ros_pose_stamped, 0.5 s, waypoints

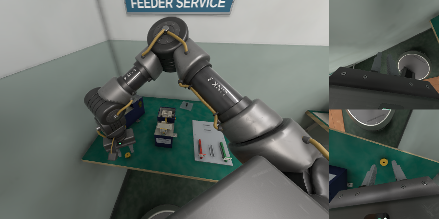R 424 12 50, 1 0 -100, 8 100 0, 43. L 300 250 322, 0 52 -85, 21 -83 -51, 16. Base. Head -26 42. Camera 125 -37 525, 67 -33 -66, -44 -90 0
right_pose: {position: {x: 0.4244, y: 0.0120, z: 0.0501}, orientation: {x: 0.040, y: 0.999, z: 0.001, w: 0.003}}
right_gripper: {position: 0.0434}
left_pose: {position: {x: 0.2997, y: 0.2500, z: 0.3220}, orientation: {x: -0.957, y: -0.101, z: -0.029, w: 0.270}}
left_gripper: {position: 0.0160}
base: {forward: 0.0000, left: 0.0000, turn_left: 0.000}
head: {pan: -0.460, tilt: 0.726}

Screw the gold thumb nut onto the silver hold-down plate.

right_pose: {position: {x: 0.4246, y: 0.0109, z: 0.0237}, orientation: {x: 0.036, y: 0.999, z: 0.002, w: 0.001}}
left_pose: {position: {x: 0.2998, y: 0.2500, z: 0.3220}, orientation: {x: -0.957, y: -0.101, z: -0.029, w: 0.270}}
base: {forward: 0.0002, left: 0.0000, turn_left: 0.000}
head: {pan: -0.457, tilt: 0.726}
